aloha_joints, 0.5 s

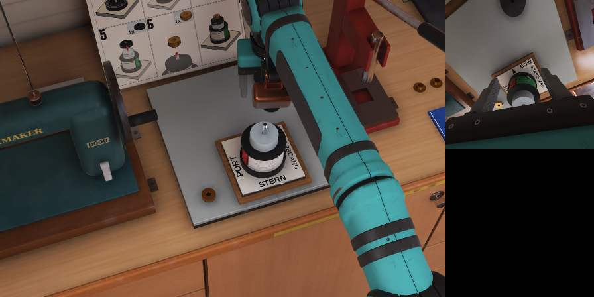R joints -8 15 74 0 91 -164, 800 110 152, 0 0 -100, -13 -99 0, 75. Camera -4 323 1222, 54 -8 -84, -17 -99 -1
[-0.148, 0.262, 1.288, -0.003, 1.592, -2.862, 0.69]

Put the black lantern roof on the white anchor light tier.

[-0.093, 0.471, 1.087, -0.004, 1.579, -2.852, 0.71]
